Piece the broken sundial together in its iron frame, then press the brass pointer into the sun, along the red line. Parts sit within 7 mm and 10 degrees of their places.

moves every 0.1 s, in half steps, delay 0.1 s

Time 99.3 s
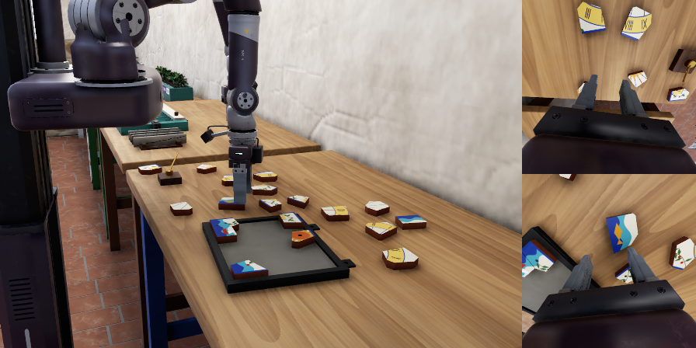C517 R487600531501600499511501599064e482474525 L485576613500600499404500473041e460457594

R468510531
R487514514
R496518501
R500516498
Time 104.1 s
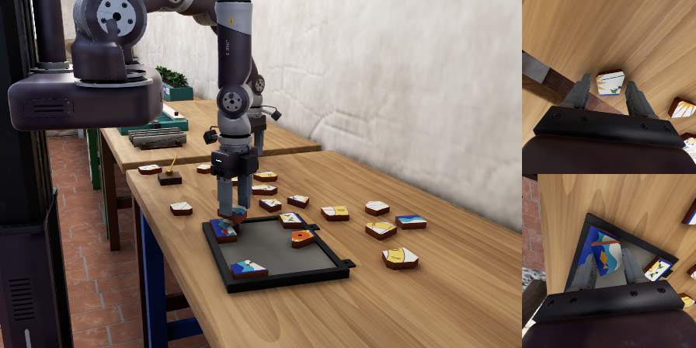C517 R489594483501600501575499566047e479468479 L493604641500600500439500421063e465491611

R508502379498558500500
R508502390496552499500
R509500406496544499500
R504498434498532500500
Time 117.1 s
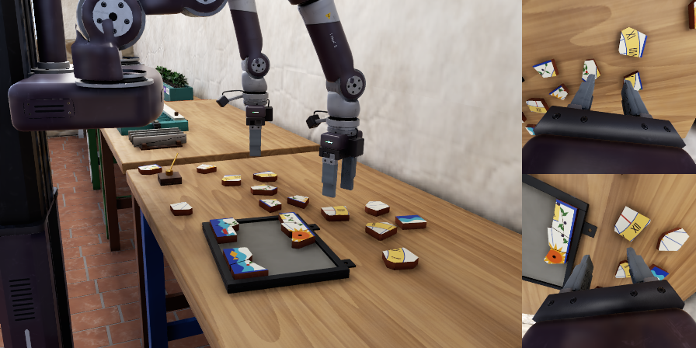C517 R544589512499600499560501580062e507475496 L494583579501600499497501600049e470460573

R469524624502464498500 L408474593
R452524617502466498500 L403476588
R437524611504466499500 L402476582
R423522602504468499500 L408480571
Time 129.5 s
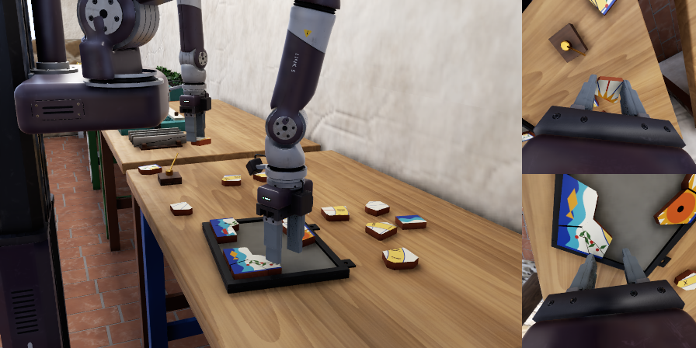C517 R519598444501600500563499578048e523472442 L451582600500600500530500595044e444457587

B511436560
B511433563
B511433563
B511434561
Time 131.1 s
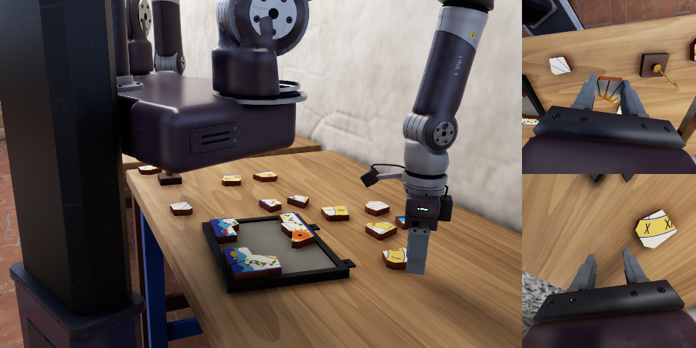C517 R568598439501600500528499596048e572471440 L445582558500600500491500600044e443457543

R503486486 L514500488
R505470472 L530502479500498500500
R511454449 L556506459500496500500
R517444430500500502500e493470460 L578508441500494500500e565510453
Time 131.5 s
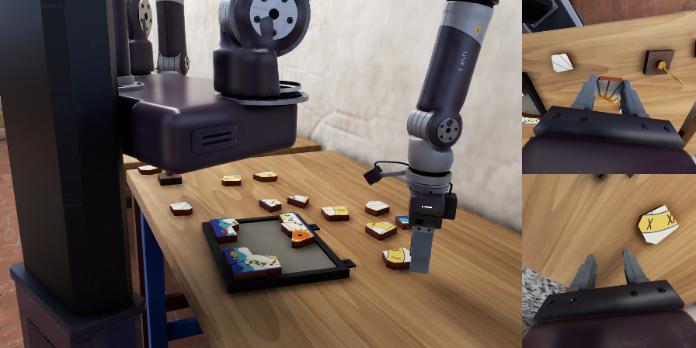C517 R569592433501600501528499596048e571466433 L452583553500600500489500599044e449457542

R520436424e481436423 L589510427500494500500e569516425
R519432428 L593510423500494500500
R512436445e475462461 L590512419500492500500e560518413
R508444469e470452472 L586510418500492500500e550518403
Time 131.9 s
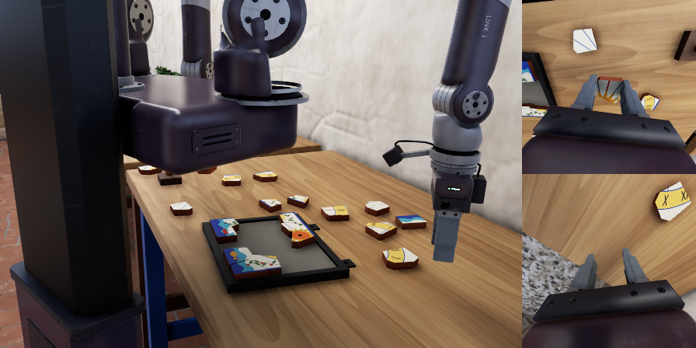C517 R573579419500600500528499596048e566453419 L471586537500600500484500599044e465460529

R503466486e479470490 L582512415500492500500e544518404
Re486490497 L578512408500494500500e550516416
R500496500 L574510404500494498500e552514418
L569512399498492498500e551516422
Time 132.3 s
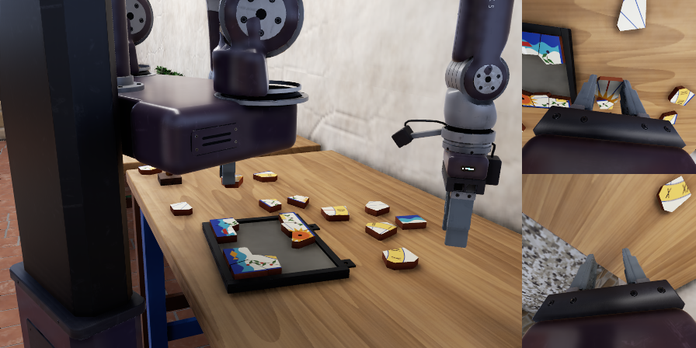C517 R573575418500600500528500596048e564449418 L486589521500600501480499598044e475464510

L564514396498492498500e547516421
L559514391498492500500e540518416
L555512388498494500500e528520412
L551512389498494498500e524520415
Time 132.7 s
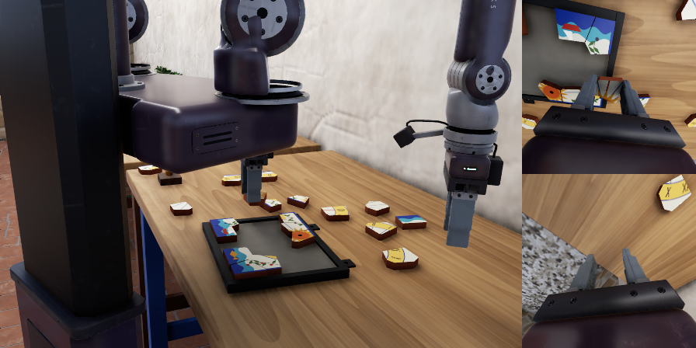C517 R574575418500600500528500596048e564449418 L500592499500600501474499597044e485467493

L541512396498494498500e518520424
L533510408498494500500e512518435
L522506433498496500500
L512502457
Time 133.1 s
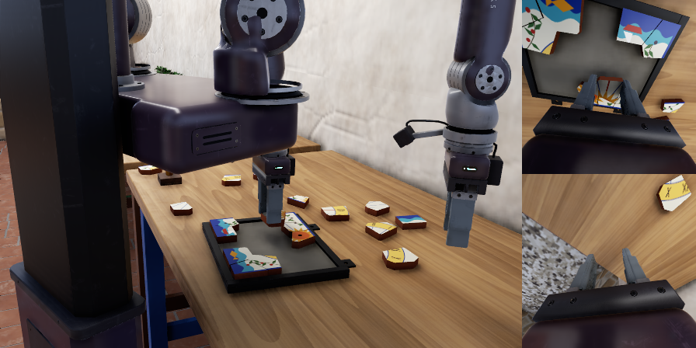C517 R574575418500600500528500596048e564449418 L508594478500600501470499596044e487471479

L504506480
R496498501500500500500 L499510494
L498508500
R498498500 L500504500
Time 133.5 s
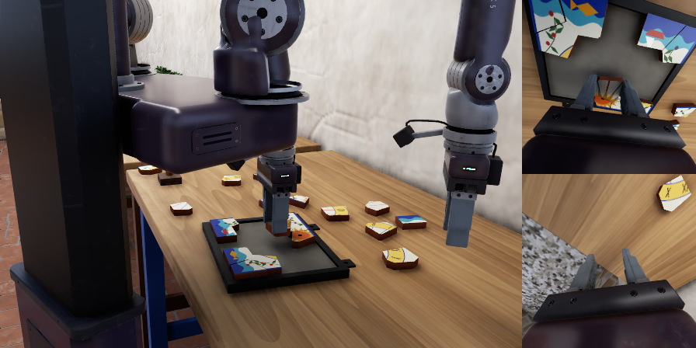C517 R573575418500600500528500596048e564449418 L509596474500600500470500595044e488473478

L500502500
hold
L496500501
hold
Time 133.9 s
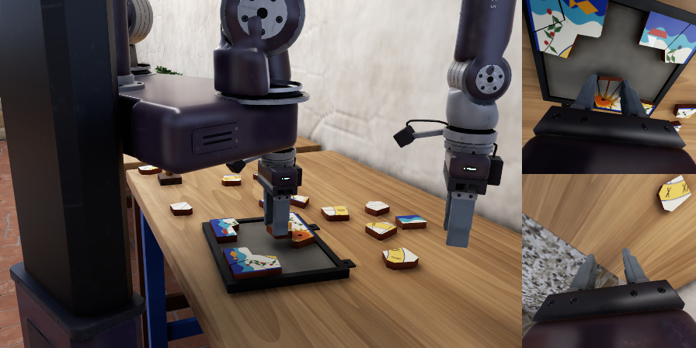C517 R574575418500600500528500596048e564449418 L509597474500600500470500595044e488473478

hold
hold
L498498500
hold
R496498501 L498498502
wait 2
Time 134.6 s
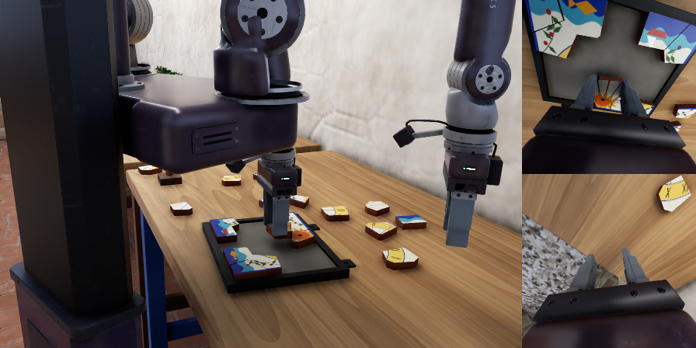C517 R573575418500600500528500596048e564449418 L509597475500600500470500595044e488473478

hold
L498500500500498500500
hold
L498504500500498500500
L498508500
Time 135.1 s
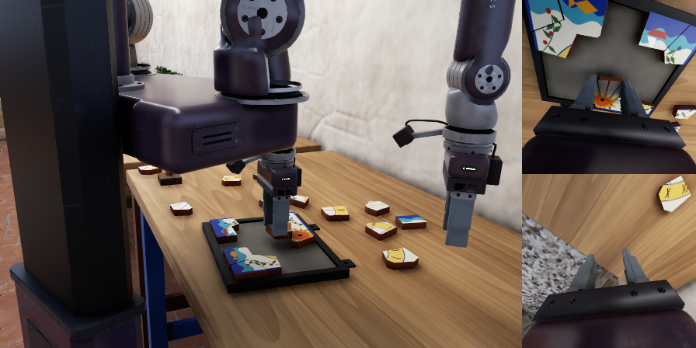C517 R573575418500600500528500596048e564449418 L509598474500600500469500595044e489474478

L498510500
L498510500
L496510499
L496510501
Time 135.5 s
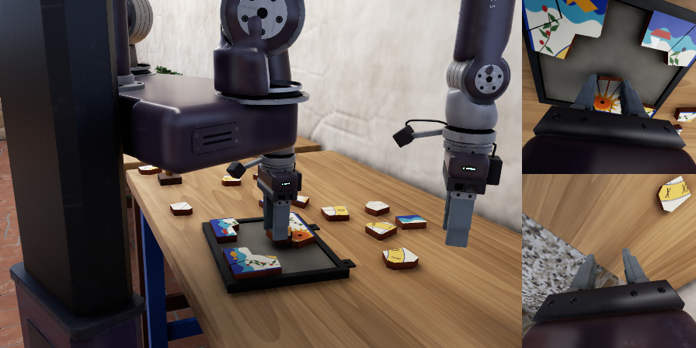C517 R573575418500600500528500596048e564449418 L509600474500600500469500595044e490476477

L498510502
L500506500
L502502500500500498500
hold
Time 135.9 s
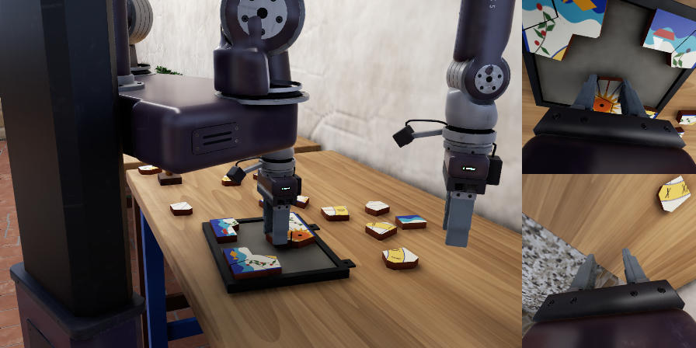C517 R573575418500600500528500596048e564449418 L510602474500600500469500595044e490478477

hold
L498498500500500500510
L498498500500500500508
hold
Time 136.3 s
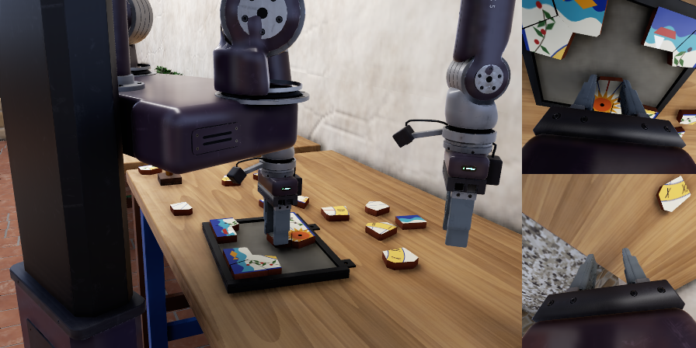C517 R573575418500600500528500596048e564449418 L510602474500600500469500595052e490478477

hold
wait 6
R494500519500502500510 L498484502
R492504541500504500500 L495472503
R489512573500508500500 L489478516
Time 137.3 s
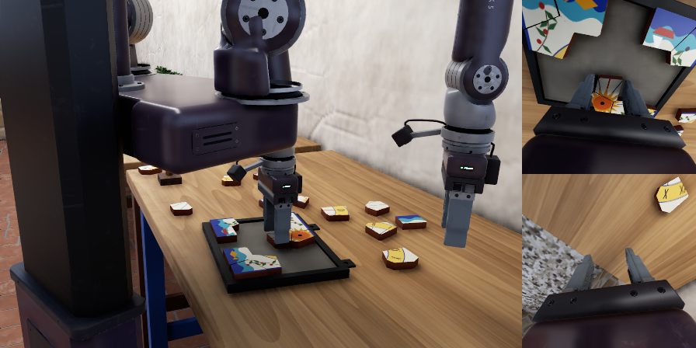C517 R573576423500600500530500595058e564449422 L509598475501600500469500595052e489475478

R486518597500510500500 L477490536
R483520615500512500500 L462492566
R480518620500512500500 L447486590
R476518622500512498500 L436474604e467470581
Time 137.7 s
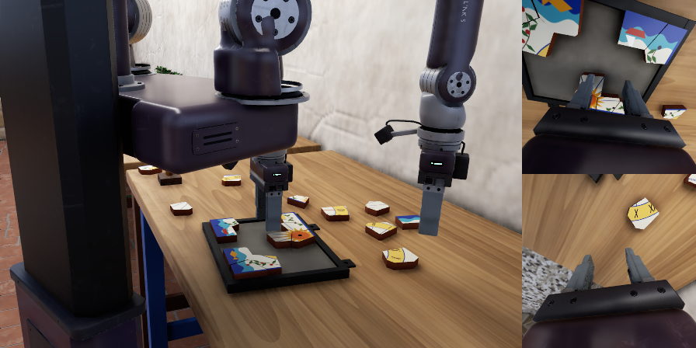C517 R569581444499600499537501593058e563454442 L503597487501600500469500595052e487471487

R474518619502512498500 L430464605
R475514615502512500500 L431462599e433464575
R476514611502512500500 L434460596500500502500
R471516613502512500500 L434462596
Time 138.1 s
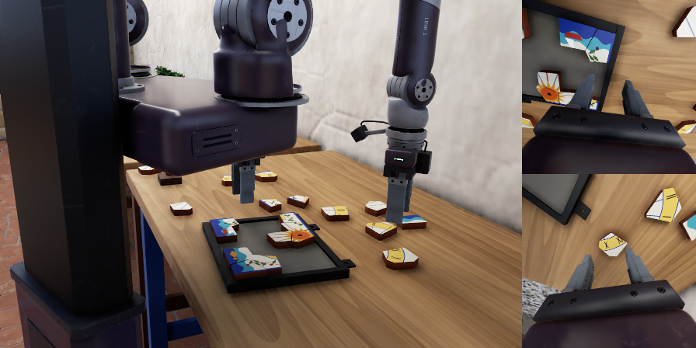C517 R563585468499600500545500589058e556459462 L489589509501600500469500595052e477463504

R466518618500512498500 L427460599
R462518621500512498500e469514547 L424458602e411468555
R456518618500512498500e440528570 L423458602e405472544
R448520617500514498500 L424460596
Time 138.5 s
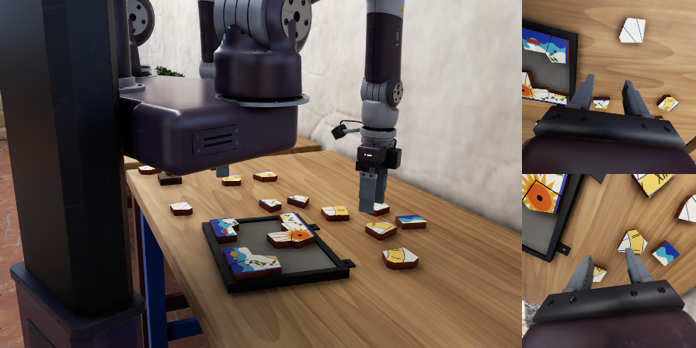C517 R555590492500600500553500585058e544465478 L473581530501600499469501595052e461456517

R447520614502514498500 L428464584
R443524612502514500500 L446474563502500502500
R440524609502512500500 L466482543
R438522607502512500500 L482490521
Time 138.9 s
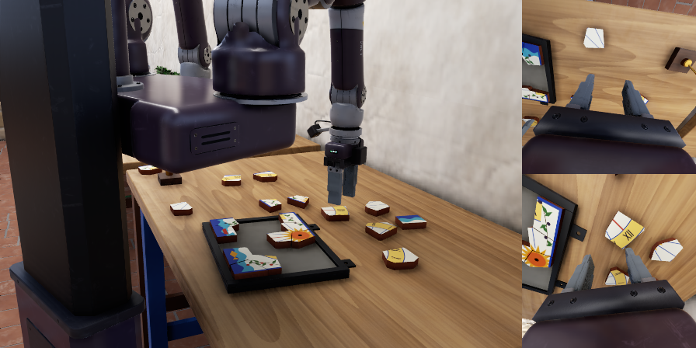C517 R543595516500600499561500579058e531474490 L462576544501600500469501595052e451453522

R436522604504512501500
R436520596504512501500
R440518585502512500500
R454512563502508500500
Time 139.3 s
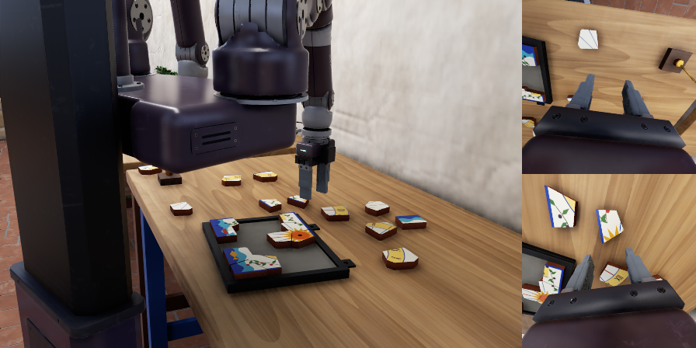C517 R530599536500600500567500574058e520486496 L461575545500600500469500595052e451452523

R470508541502504500500
R486510522504502501500
R495516505
R500516500
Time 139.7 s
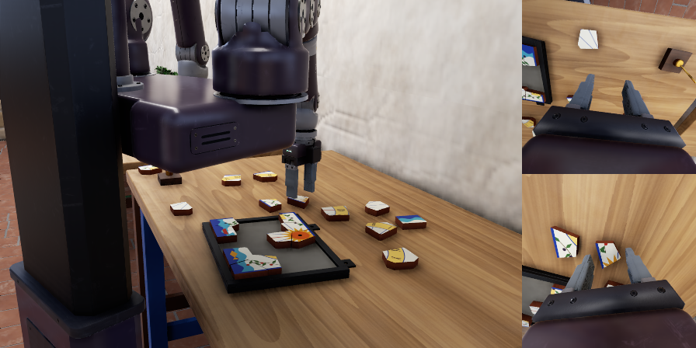C517 R525602542500600501569500572058e517492498 L461575545500600500469500595052e451453523

R500514498
R500508498
R500504498
hold
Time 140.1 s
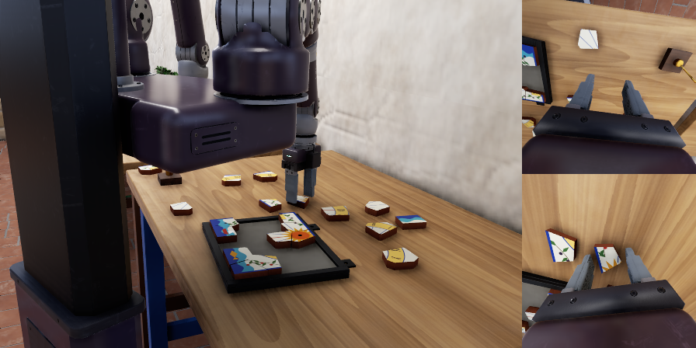C517 R525604542500600501569499572058e517494498 L461575545500600500469500595052e451453523

hold
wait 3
R501498496 L501498496
R501498494
hold
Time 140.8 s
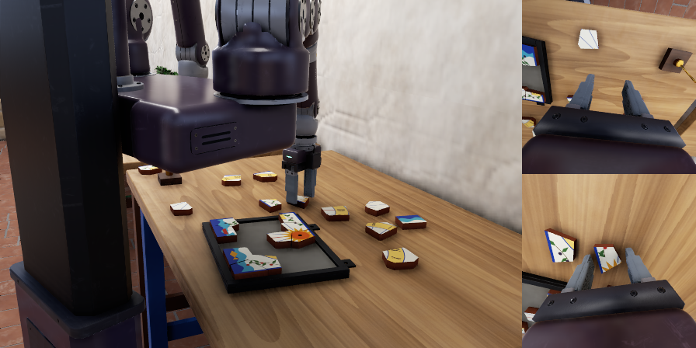C517 R526605542500600501569499572058e517494498 L461575545500600500469500595052e451452523

hold
hold
R500498498500500500470
hold
hold
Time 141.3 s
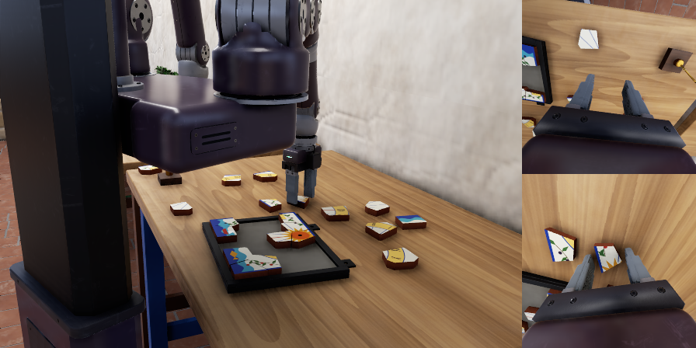C517 R526605542500600501569500572040e517494498 L461575545500600500469500595052e451452523

hold
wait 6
R500480498 L496502513500488500526
R501464496500498500500 L490510535500474500500
R501458486500486500500 L480520565500454500500
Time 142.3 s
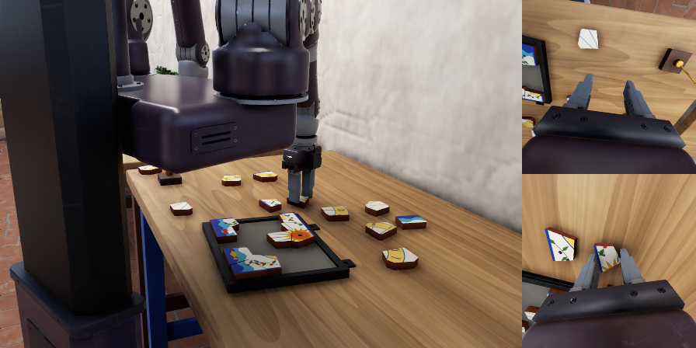C517 R526602542500600501569499572040e517490498 L460576547500600500464500593078e450454525

R500464467500470500500 L470530588500436500500
R498470443500444500500 L459534602502424500500
R498476420498422500500 L450534607502418500500
R498486408498408500500 L443524603502416500500
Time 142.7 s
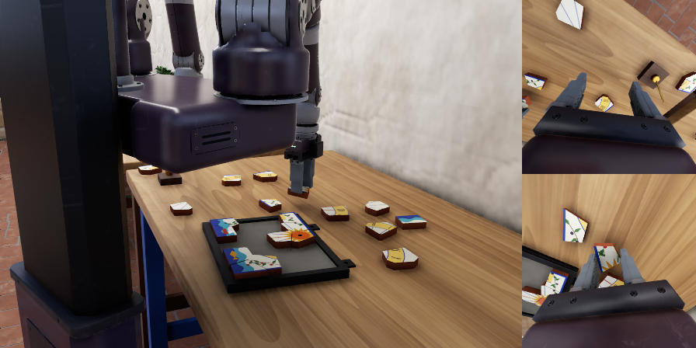C517 R526595532500600502538498593040e518478495 L452583569501600499421501561078e445464538

R499492402498402500500 L437514600502416502500
R500498400498402500500 L431504597504416503500
R500498398498400500500 L426500594504416503500
R498498398498400500500 L419498589502416502500
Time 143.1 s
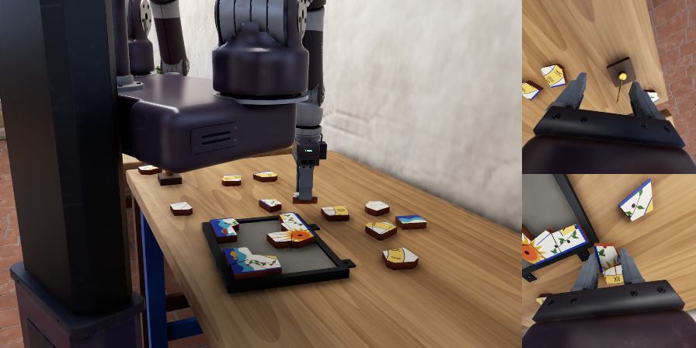C517 R526595514500600502477499597040e521471492 L440586587500600499401501512078e436472548

R498498402498400500500 L414500584502418500500
R499498404498402500500 L418514572504426501500
R499498406498404500500 L426530558502438502500
R501498405498404500500 L446544539502454502500
